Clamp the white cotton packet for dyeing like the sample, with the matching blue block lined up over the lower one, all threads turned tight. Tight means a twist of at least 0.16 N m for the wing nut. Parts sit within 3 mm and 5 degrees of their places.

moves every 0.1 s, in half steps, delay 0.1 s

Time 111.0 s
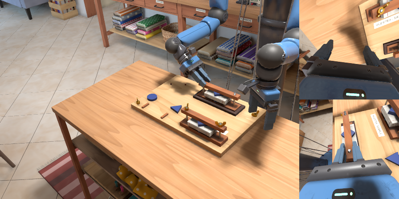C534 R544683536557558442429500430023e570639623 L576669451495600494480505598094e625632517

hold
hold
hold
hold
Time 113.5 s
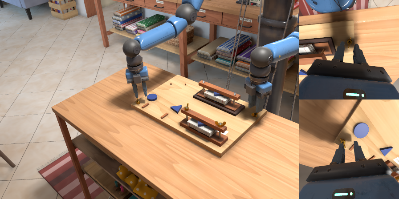C534 R468692537504600497599496511030e528622589 L587693498500600500546500411030e649639548

R482508500505482507500
R494504500
R500502500499500502500
R501502498
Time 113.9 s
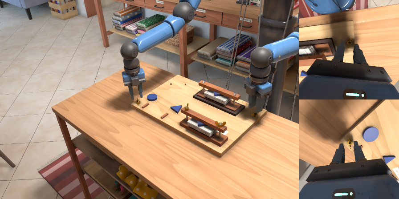C534 R464693537500600500597500523030e525619586 L587693498500600500546500411030e649639548

hold
hold
hold
hold
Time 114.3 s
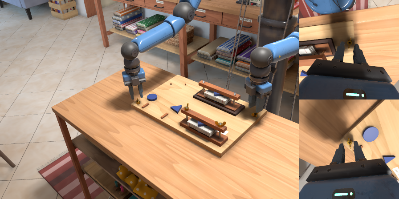C534 R464693537500600500597500523030e525619586 L587693498500600500546500411030e649639548

hold
L500504500
hold
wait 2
R500510500 L502508501
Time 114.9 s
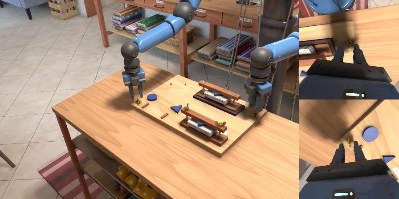C534 R464693537500600500597500523030e525619586 L587693498500600500546500411030e649639548

R500518500 L502518501
R500528500500502500500 L502528501499498502500
R500534500 L503534500
R501530498 L503532500
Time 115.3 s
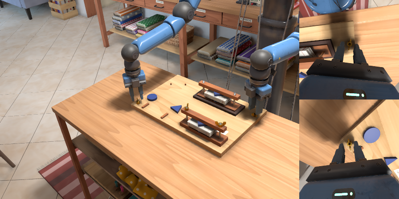C534 R465696537500600500597500522030e524618585 L587696498500600500546500411030e649639548

R501522498 L501522498
R500512500 L500512500
hold
hold
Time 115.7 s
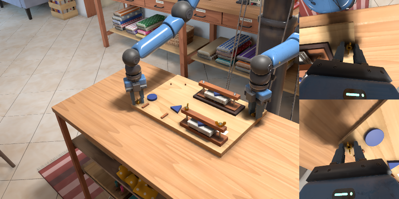C534 R465701537500600500598500522030e523617584 L588701497500600500547500412030e649639549

R500502500500502500476 L502502501500500500477
hold
L500502500
hold
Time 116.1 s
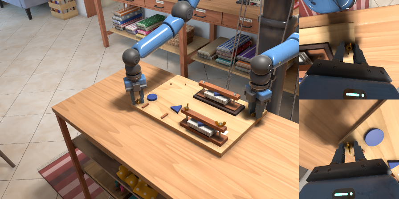C534 R465701537500600500598500521025e523617584 L588701498500600499547500412030e649639549

hold
hold
hold
hold
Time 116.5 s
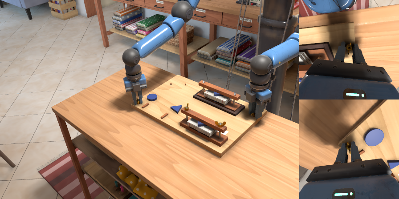C534 R465701537500600500598500521016e523617584 L588701498500600499547500412018e649639549

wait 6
R498504499
hold
hold
R498492499 L500492500
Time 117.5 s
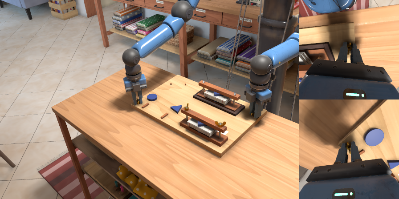C534 R465701537500600500598500521016e523617584 L588701498500600499547500412016e649639549

R501478498500498500500 L500478500500498500500
R513462500500488500500 L497458500500496500500
R529452503500474500500 L496444502500492500500
R555454507500452500500 L484442507500474500500
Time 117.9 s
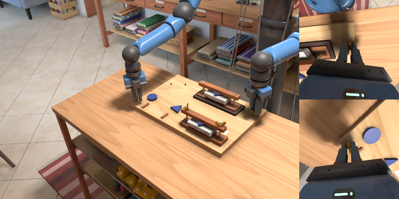C534 R465697536500600500597500523016e526620586 L587697498500600500548500412016e649639549

R580466510501432498500 L470448511502450501500
R596476513501418498500 L455456517502428501500
R602480512501412498500 L444466521501412498500
R603482511501410498500 L441470521501410498500
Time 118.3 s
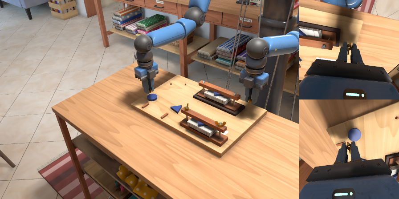C534 R482687538500600500575500567016e540629593 L581683500499600499576500435016e646639546

R603480511500410497500 L448474519502416501500
R603480514500410497500 L462482515500438503500
R605480512500410500500 L478490510500462500500
R605480512500410500500 L491496505500482500500
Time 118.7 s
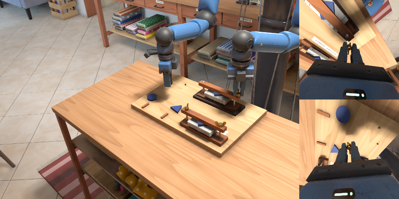C534 R504682541500600500516500599016e554636602 L570677504500600500599500489016e638639542

R605480512501410498500
R605480512500410497500
R602482512500412497500
R589492509501422498500
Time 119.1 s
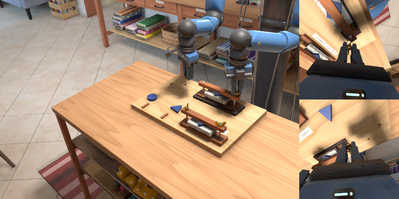C534 R527676543500600500450500587016e564638612 L569677505500600500600500497016e637639541

R572502508500436500500
R546510504498460499500
R522514502500482497500
R507510501501494498500
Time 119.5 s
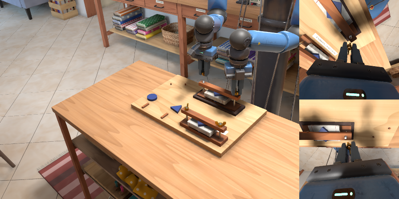C534 R542675545499600500417499556016e568639618 L569677505500600500600500497016e637639541

R501506498500498500500
R500504500
hold
hold
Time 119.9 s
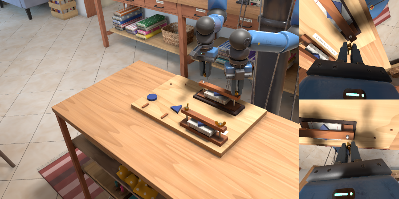C534 R544677545500600500415500552016e568639618 L569677505500600500600500497016e637639541

hold
hold
R497504495 L499504504
R495504488 L501504511
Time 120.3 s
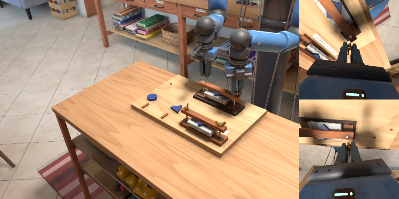C534 R544677545500600500415500552016e568639618 L569677505500600500600500497016e637639541

R490504481 L500506521
R488506477 L501506527
R490506481 L501506524
R493504486 L500506516
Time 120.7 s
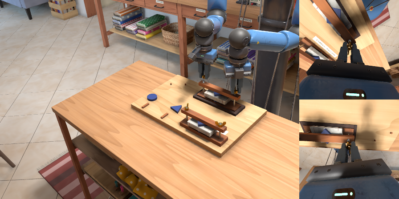C534 R542677541500600500415500552016e567639615 L569677509500600499600500496016e639639543

R496506492 L499506507
R498508499 L500508503
R500512500 L500512500
R502514501 L500516500
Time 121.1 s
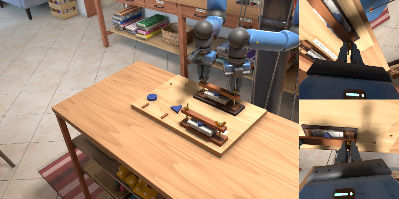C534 R541678539500600500415500552016e566639613 L569678511500600500600500497016e640639543

R502514501 L500514500
R500510500 L500512500
R500506500
hold
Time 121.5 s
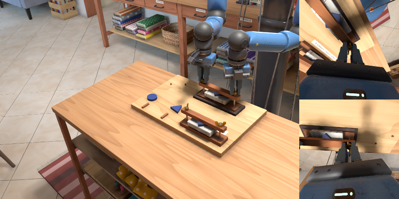C534 R541680539500600500415500552016e567639613 L569681511500600500600500497016e640639543

hold
R500506500500550500500 L500504500500548500500
R500506500500598500500 L500504500500598500500
R500506500500614500500 L500504500500616500500
R500506500500618500500 L500504500500618500500
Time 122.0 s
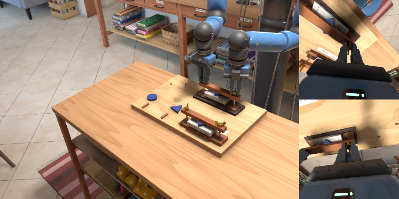C534 R541680539500600500439500579016e567639613 L569681511500600500592500462016e640639543

R500506500500620500500 L500504500500618500500
R500506500500618500500 L500504500500618500500
R500506500500618500500 L499504502500620500500
R500506500500618500500 L499504502500620500500
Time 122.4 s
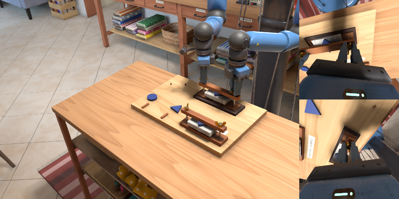C534 R541680540500600500523500597016e567639614 L569681511500600500528500404016e641639543

R501506498500618500500 L499504502500618500500
R501506498500618500500 L499504502500618500500
R500506497500618500500 L499504502500618500500
R500506497498618499500 L499504502500618500500
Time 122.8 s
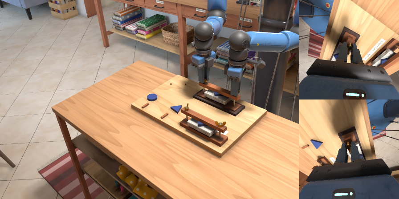C534 R541680540500600500585500553016e567639614 L569681511499600500452500412016e641639543

R500506497498618499500 L499504502500618500500
R500506497500620500500 L499504502500620500500
R498506499500620500500 L499504502500620500500
R498506499500610500529 L499506502500610500529
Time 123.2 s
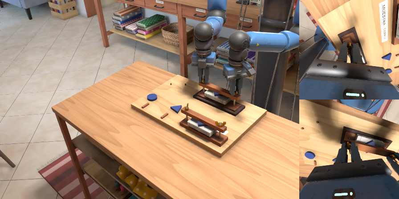C534 R541681540500600500590500456016e567639613 L569681511500600500400500493016e640639543

R498506499500568500500 L500506503500568500500
R498506499500524500500 L500504503500524500500
hold
L498502499500502500500
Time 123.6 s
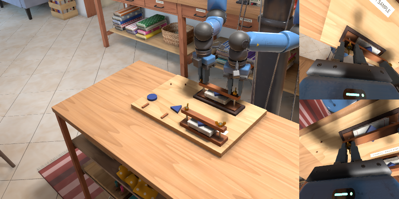C534 R541681540500600500556500417016e567639613 L569681511500600500410500544029e641639543

hold
hold
hold
R500502500500492500500 L500502500500490500500
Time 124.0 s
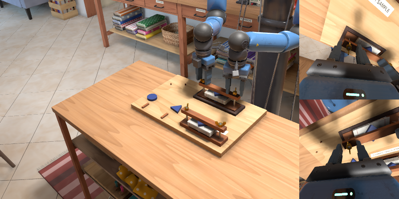C534 R541681539500600500556500417045e567639613 L569681511500600500411500545045e641639543

R500502500500452500500 L500502500500450500500
R500502500498406499500 L500502500500406500500
R500502500498386499500 L500502500500386500500
R500502500499384502500 L500502500500384500500
